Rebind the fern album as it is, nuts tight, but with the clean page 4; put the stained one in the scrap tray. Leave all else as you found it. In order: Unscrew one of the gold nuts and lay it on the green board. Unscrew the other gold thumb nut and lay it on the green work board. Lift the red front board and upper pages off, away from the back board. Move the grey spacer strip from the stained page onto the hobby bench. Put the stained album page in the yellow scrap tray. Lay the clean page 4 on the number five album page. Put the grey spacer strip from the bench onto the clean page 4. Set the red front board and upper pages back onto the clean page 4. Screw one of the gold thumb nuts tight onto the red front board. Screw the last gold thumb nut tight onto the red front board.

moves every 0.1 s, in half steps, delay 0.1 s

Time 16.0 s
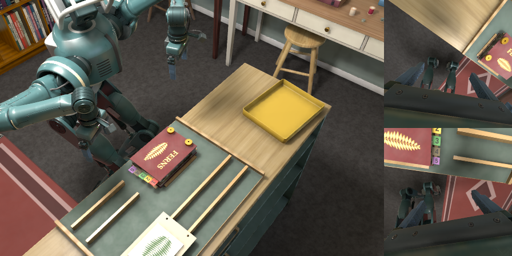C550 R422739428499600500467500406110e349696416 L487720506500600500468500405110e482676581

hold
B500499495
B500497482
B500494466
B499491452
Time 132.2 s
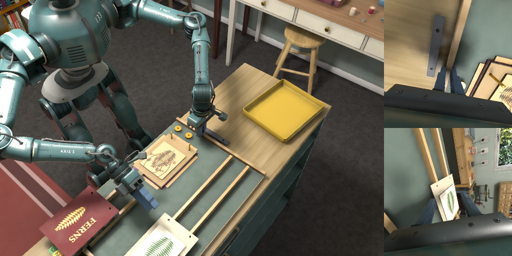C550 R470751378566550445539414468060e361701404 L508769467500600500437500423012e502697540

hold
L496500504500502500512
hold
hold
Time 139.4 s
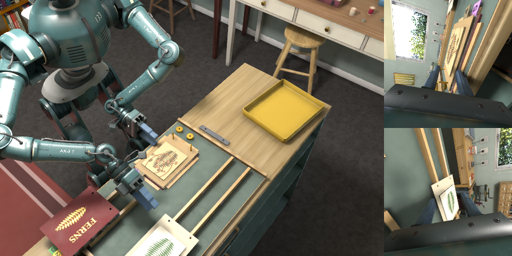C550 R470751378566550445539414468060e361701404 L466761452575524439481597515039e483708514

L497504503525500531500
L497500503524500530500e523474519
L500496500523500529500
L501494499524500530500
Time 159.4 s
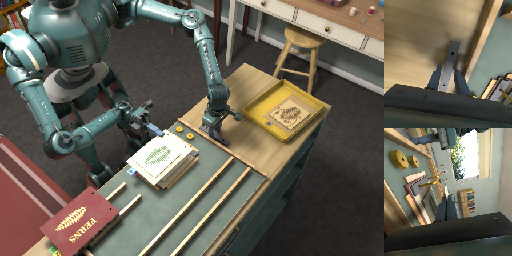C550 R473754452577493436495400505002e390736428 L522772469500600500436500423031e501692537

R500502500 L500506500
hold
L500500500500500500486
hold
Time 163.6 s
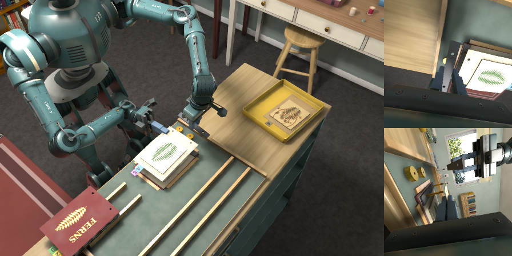C550 R477756457580493440495400505002e392738431 L501747459487599511436500423020e494682526

R500512500
R500506500
R499502501501500501500
R499500501504500504500
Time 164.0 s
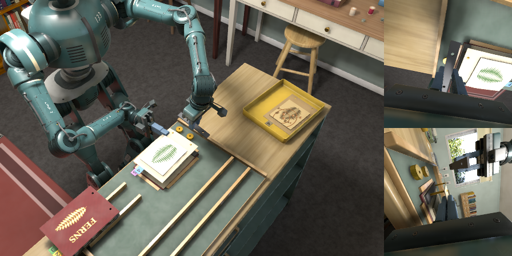C550 R477758457580493440495400505002e392738432 L501747459487599511436500423020e494682526

R499500499506500508500
R500498497506500508500
R503498497508500510500e502490491
R503500500508500510500
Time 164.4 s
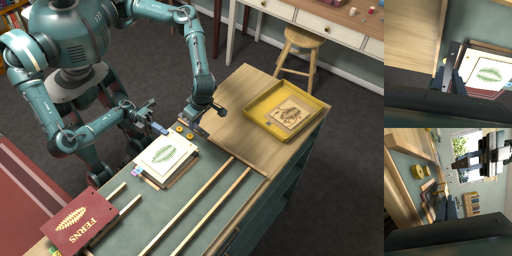C550 R477758457580499440500400501002e392738431 L501747459487599511436500423020e494682526

hold
R500500503
R499500501
hold
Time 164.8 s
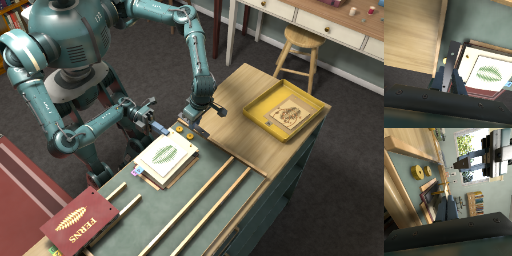C550 R477758457580505440504400497002e392737430 L501747459487599511436500423020e494682526

R499506499
R499510499
R500512500
R500510500
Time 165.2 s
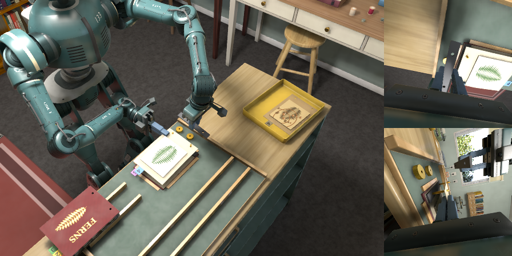C550 R477759457580505440504400497002e392737430 L501747459487599511436500423020e494682526

R500506500
hold
hold
hold
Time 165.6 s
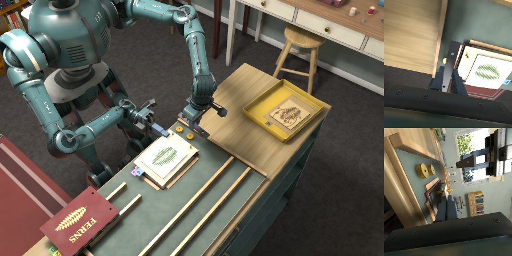C550 R477761457580505440504400497002e392738431 L501747459487599511436500423020e494682526

R500500500503500506513 L499504501499500499500
R500500500508500510500 L496508502496500496500
R500500500509500511500 L493514502494500492500
R500500500509500511500 L490518502492500490500
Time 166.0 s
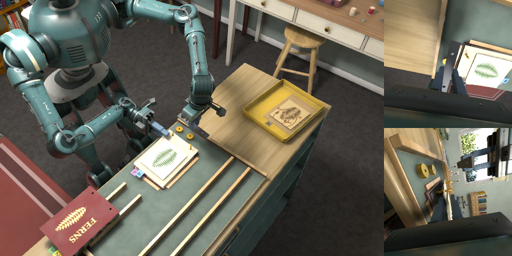C550 R477761457579512440510401493015e391737430 L501748459490599508436500423020e496682528

R497504503512498516500 L489522503492500490500
R495508506515498522500 L489522503491500489500
R493510507517500523500e503490494 L489520503491500489500e505490515
R493510505518500525500 L492516503493500493500
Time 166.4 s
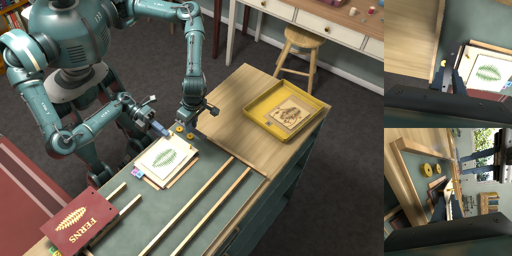C550 R476762458576530443524405482015e391736428 L498753460499600502436501423020e498681532

R492508506518500525500 L494510503496500496500
R489506506519500523500 L496506502
R489504509519500523500
R489504509518500525500
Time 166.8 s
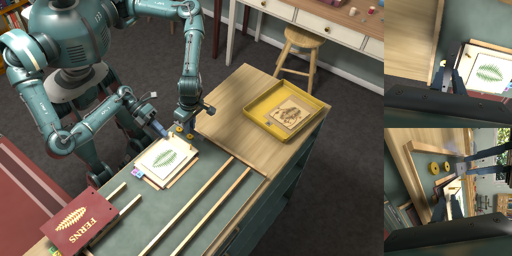C550 R474764459569552449541414469015e391735427 L497755460500600500436500423020e498680533

R493502507511500515500
hold
hold
R493490505 L494500492
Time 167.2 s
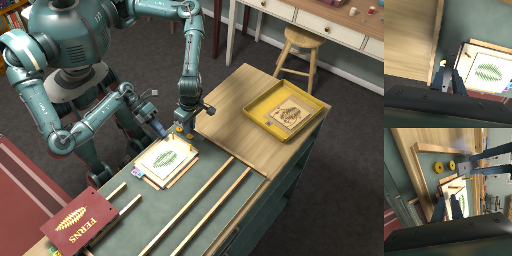C550 R473764460565559451547419465015e391735427 L497755460500600500436500423020e498680533

R485476508500500500523 L488500484
R469466501 L479500473
R454466488497502497500 L472500466
R443478461496502496500e450484460 L475500471
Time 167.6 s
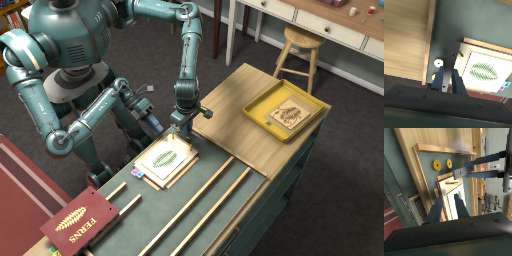C550 R466758460565558451546418466038e389733425 L493755455500600500436500423020e495681527

R435492438495502493500e421478447 L485500481
R430498425495502493500e403474446 L492504490
R430500425494500495500e395470452 L497508497
R432500424494502495500e388464460 L500512500
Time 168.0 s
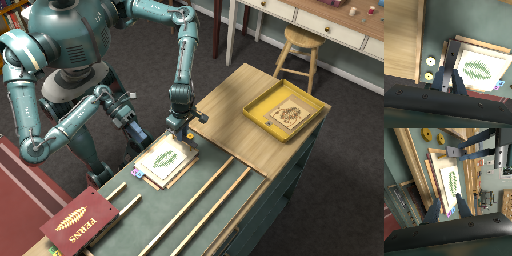C550 R451757445567553448542415468038e368728414 L491756452500600500436500423020e494682525

R430500422495502493500e383458471 L500514500
R429500424495502493500e380452480 L500516500
R430500425493502493500e382446490 L500516500
R432500424493502493500 L500512500
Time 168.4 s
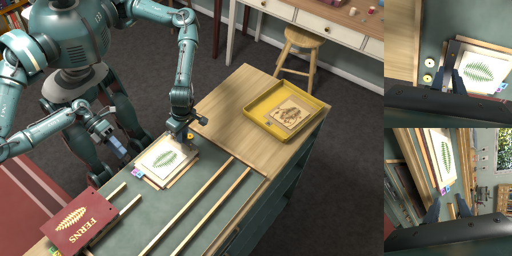C550 R437757430569548446538412470038e349720409 L491759452500600500436500423020e494684524

R430500422495502493500 L500508500
R429500424495502493500
R430500422494502495500
R432500424494502495500
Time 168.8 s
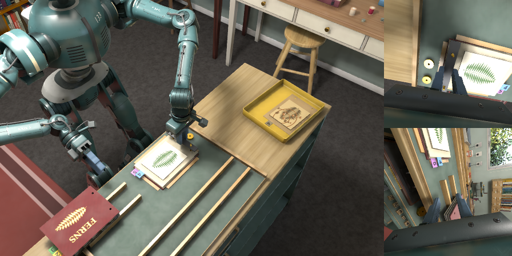C550 R422757414571542443533409474038e324706412 L491760452500600500436500423020e494685524

R430498422495502493500
R432500427495500493500
R438500432494500495500
R452500448496502496500
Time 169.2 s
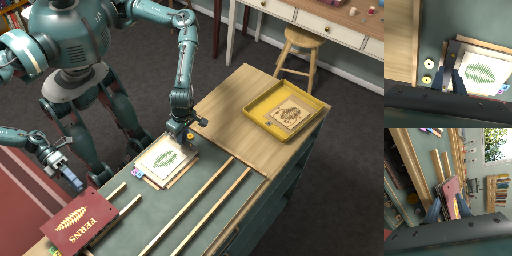C550 R406757397572537441528407477038e308693420 L491760452500600500436500423020e494685524

R472500469
R487500485
hold
hold
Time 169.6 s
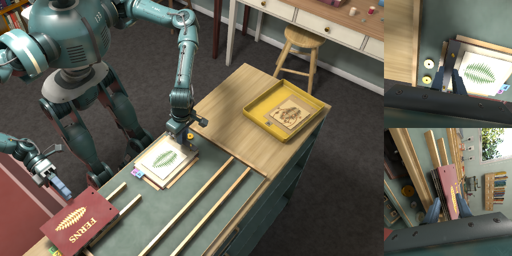C550 R401757391572535440527406478038e304688423 L491760452500600500436500423020e494685524

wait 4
R501500501
hold
hold
hold
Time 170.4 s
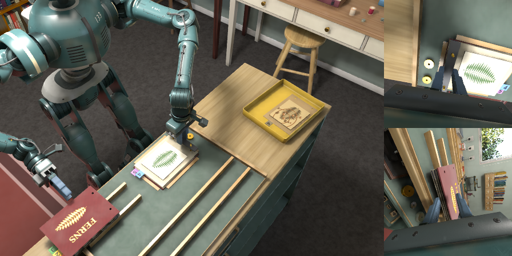C550 R401757391572535440527406478038e304688423 L491760452500600500436500423020e494685524

R501502499496500496500 L500506500
R501506499494500492500 L500512500
R501510496490500488500 L500520500
R501514496484500482500 L500526500
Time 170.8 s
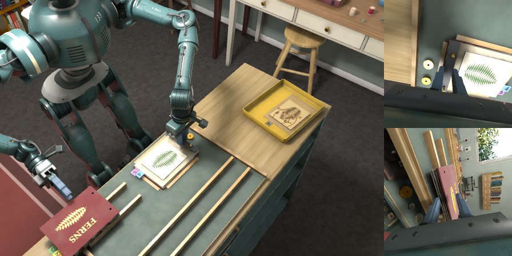C550 R401758391574528438521404483038e306691421 L491762452500600500436500423020e493686524

R503516497481500477500 L500522500
R504516498481500477500 L500514500
R504514498484500479500 L500506500
R504512496488500484500 L500502500500500500509
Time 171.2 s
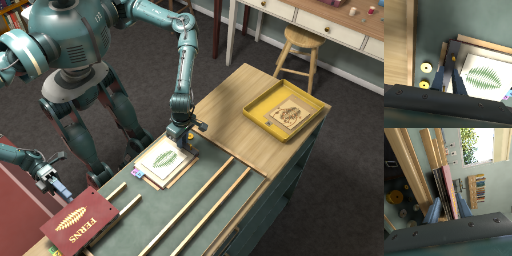C550 R402761390577506436505400497038e312700417 L491766452500600500436500423020e493688523

R509506490492502490500
R516502485
R527500479
R533500473500500500500 L500498500
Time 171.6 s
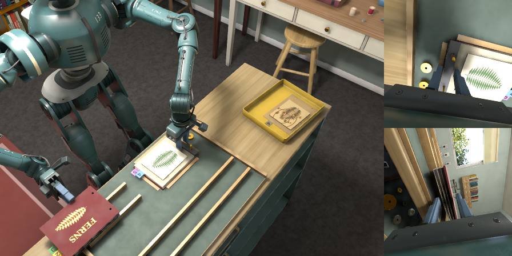C550 R406762387577500436500400500038e316704416 L491766452500600500436500423029e493688523

R534500472e522506488 L500488500
R533500473 L501472501e502478504
R527500476 L510448507503500503500e503470508
R519502482500500500497 L520430513506500508500e505466513
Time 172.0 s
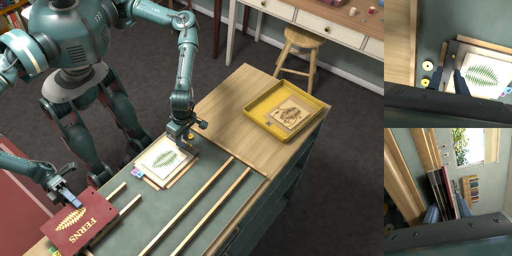C550 R412762382577500436500400500038e320705414 L491761452500600500436500423029e493686524

R511500491 L536422522510500512500
L547424529515500516500
R500500500500500500497 L538446527513500515500
L523466516508500510500
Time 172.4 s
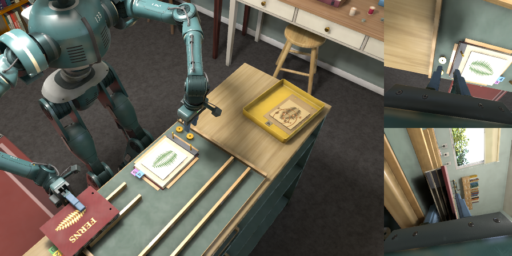C550 R414762380577500436500400500032e321706413 L500744458489599510436500423029e494680526

R500502500500500500497 L510484507
L504494501
R500500500500500500497
R500500500
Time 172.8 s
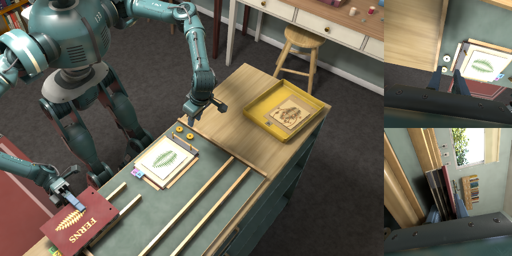C550 R414762380577500436500400500026e322707413 L501742459487599511436500423029e494679526

R500500500500500500497
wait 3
R500490500
R500480500
R500462500
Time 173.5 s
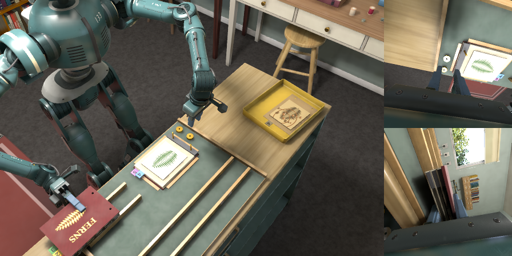C550 R414761380577500436500400500026e321705413 L501742459487599511436500423029e494679526

R501450501500500500500
R506450505
R513454515
R530470530501500501500
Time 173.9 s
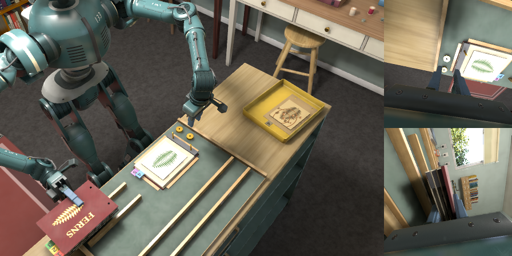C550 R415751381577500436500400500026e317701415 L501742459487599511436500423029e494679526

R545486546
R559496560501498501500
R570502569
R573502575502500504500
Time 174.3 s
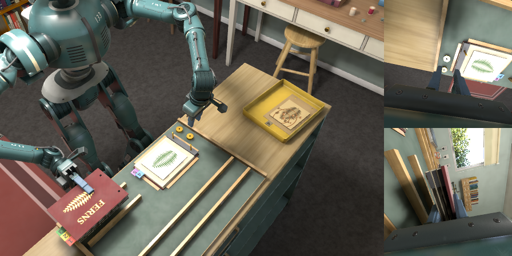C550 R426749392577503436502400498026e324707412 L501742459487599511436500423029e494679526

R573502575502500504500e574546484
R571502573503498503500e582542488
R573502572e586546495
R573502575503498503500e589548503
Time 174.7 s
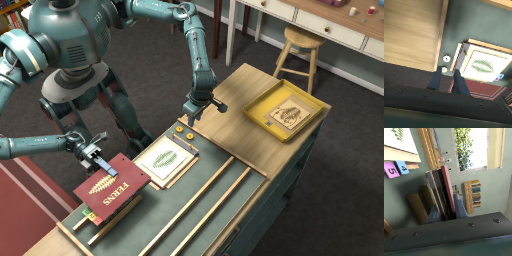C550 R442749408577506436505400497026e342717409 L501742459487599511436500423029e494679526

R573502575e592546509
R573502575503498503500
R573502572503498503500
R573500572503500503500
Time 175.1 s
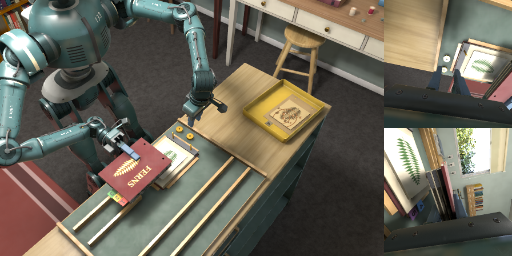C550 R459750424577509437507400495026e363727413 L501742459487599511436500423029e494679526

R570502572503500503500e592532536
R562502565e581522536
R551502554500498503500
R534500537
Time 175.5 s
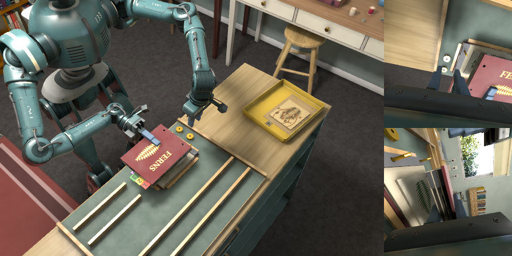C550 R473750439577511437509401493026e381733421 L501742459487599511436500423029e494679526

R518500519
R509498508
hold
hold
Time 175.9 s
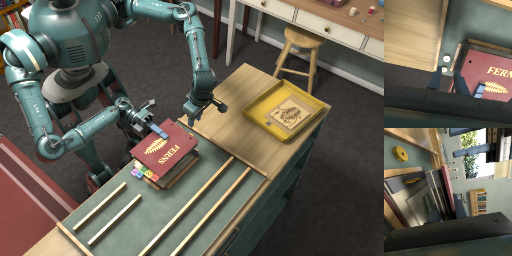C550 R477750443577512437510401493026e384734423 L501742459487599511436500423029e494679526

hold
hold
hold
hold
R500500500
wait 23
R501500501
R501502501
R501504501500498500500
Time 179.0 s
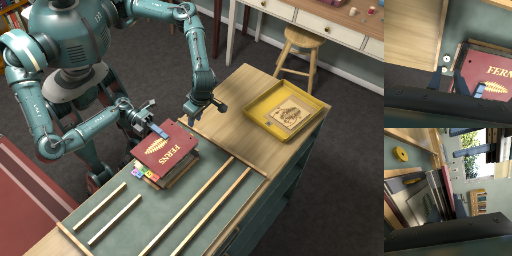C550 R477750443577512438510401493026e384734423 L501742459487599511436500423029e494679526

R499510501
R497518500
R500522500
R501522501
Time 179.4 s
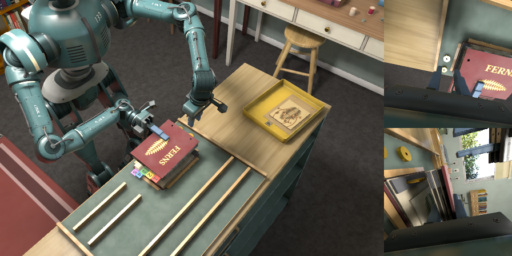C550 R477753443578512438510401493026e383736424 L501742459487599511436500423029e494679526

R500522500
R500520500
R500516500
R500510500
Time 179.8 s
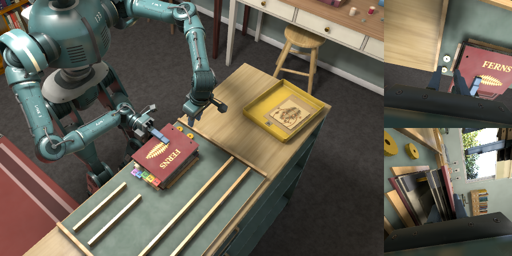C550 R478757443578512438510401493026e383737425 L501742459487599511436500423029e494679526

hold
R500504500
hold
hold
